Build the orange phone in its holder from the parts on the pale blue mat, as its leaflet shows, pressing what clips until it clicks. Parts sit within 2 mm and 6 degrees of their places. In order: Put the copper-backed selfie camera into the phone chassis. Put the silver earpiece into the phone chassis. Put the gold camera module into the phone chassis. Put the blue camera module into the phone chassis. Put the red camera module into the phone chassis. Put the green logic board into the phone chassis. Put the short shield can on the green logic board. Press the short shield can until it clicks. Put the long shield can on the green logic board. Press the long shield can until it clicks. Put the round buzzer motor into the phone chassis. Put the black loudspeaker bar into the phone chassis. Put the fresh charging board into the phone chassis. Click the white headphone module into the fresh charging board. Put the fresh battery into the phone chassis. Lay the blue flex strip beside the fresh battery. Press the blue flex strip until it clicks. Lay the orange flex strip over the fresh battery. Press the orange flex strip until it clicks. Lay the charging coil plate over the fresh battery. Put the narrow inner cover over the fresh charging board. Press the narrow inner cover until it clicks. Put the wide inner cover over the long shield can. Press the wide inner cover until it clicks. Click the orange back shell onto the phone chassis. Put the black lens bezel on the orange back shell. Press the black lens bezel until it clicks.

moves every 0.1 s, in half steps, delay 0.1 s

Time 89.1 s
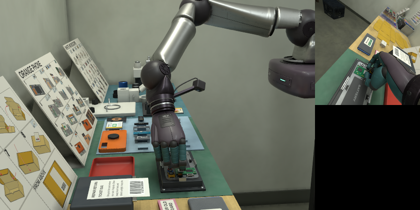C515 R514590450513599502509501400003t517533606i519560608m506544574r490540566l478539559e533500549

R503500503489502517500t500498500i500495500
R503502503490502514500t500496500i501495500
R503504503492502512500t500500499i500499499
R503510501t500504499i500498498m500500499r500500499l501500499
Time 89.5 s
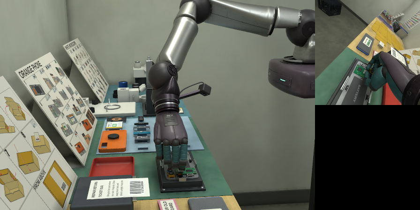C515 R514591450504600496508496400001t517533606i519554608m507544574r490540566l478539559e533499552

R501512502498500505500t500504501i500498500m500500501r500500501l501500500
R501512502t500504501
Rt500504501m500500501r500500501l500500501
R503504501t500504500
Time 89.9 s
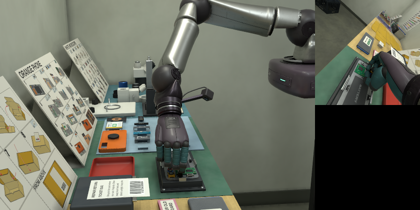C515 R514593449501600494508494401000t517536606i519552608m507543574r490540566l479539559e533500553

R503504501t500504500
Rt500504500
Rt500504500
Rt500500499i500499499
Rt501502498i501496498m500500498r500500498l500500498
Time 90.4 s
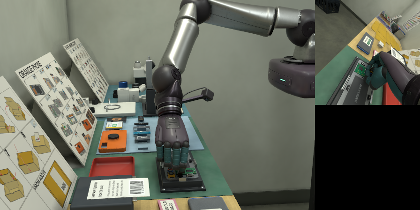C515 R514593450500600494508494401000t517540606i519552608m507543574r490540566l479539560e533500553

Rt501505497i501494497m500500497r500500497
Ri501494497m500500497l501500497
R503506503m500500497r500500497
R503510503m500500497r500500497l501500497
R503516503m500500497
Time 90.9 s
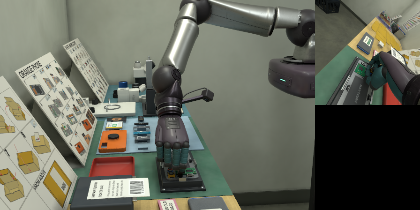C515 R514593449500600494508494401000t517540605i519550607m507544571r490540563l479539557e533500552

R503522501m500500497r500500497l500500498
R503526501m500500497l500500498
R503528503m500500497r499500497l500500498
R503528503m500500497l500501498
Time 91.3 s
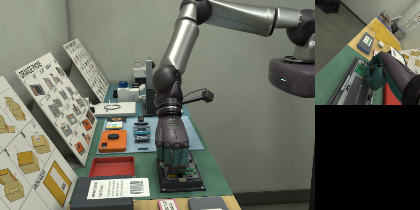C515 R514594449500600494508494401000t517539604i520550606m507544567r491540560l479540554e533500552

Rm500500497r500501498l500501498
R503522503m500501498
R503518503r500501499l500501499
R503510503m500501499r499501499
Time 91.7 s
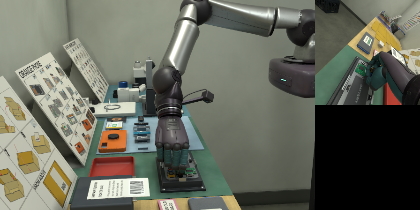C515 R514594449500600494508494401000t517539604i520550605m507544564r490541557l479541552e533501552

R503504503l500501499
R503500501
R503498501r500502499
hold
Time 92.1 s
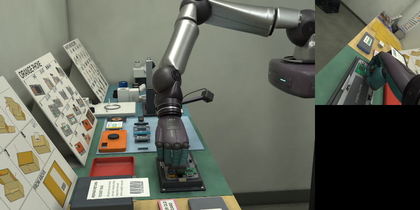C515 R514594449500600494508494401000t517540605i520550606m507545563r490541557l478542551e533500552

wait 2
R503494503t501504498i501497498m500500501r500500501l500500501
R502490506500502500500t501498500i500504500m500498503r500498503l500500503
R503484514500510500500t500492501i498512501m499499507r500499505l501498507
R503480526500520500500t500489502i498514501r500498505l501498504
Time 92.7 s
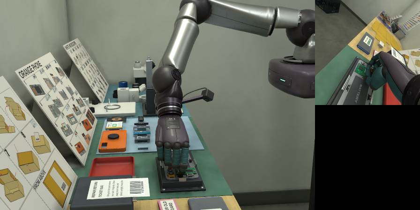C515 R514593450500600494508494401000t517540605i520550607m507545563r490543556l478542551e533499553

R505478547499534498500m500500506r500499504l500499503
R506482564499546498500t500495500m500500505r500500502l500500502
R509488582499560498500m500500504r500500502
R509494595499570498500r500500502
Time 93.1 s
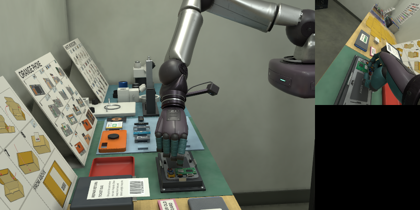C515 R515590456500600494490494401010t517529607i518565608m506543572r490541562l478540557e537488555

R508496604499576498500r500500502l500500501
R507498606500578500500r500500502
R506498609500580500500
R504498609500580500500l501499501
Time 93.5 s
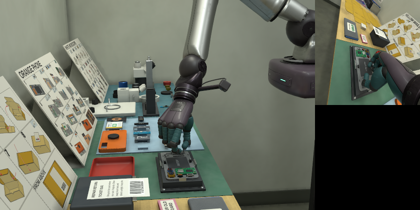C515 R516589474499600494448494415011t517529606i518565608m506544574r490541565l478540558e547466546

R505498611500582500500
R507498611502582499500
R508500608502580499500
R508500608501580497500
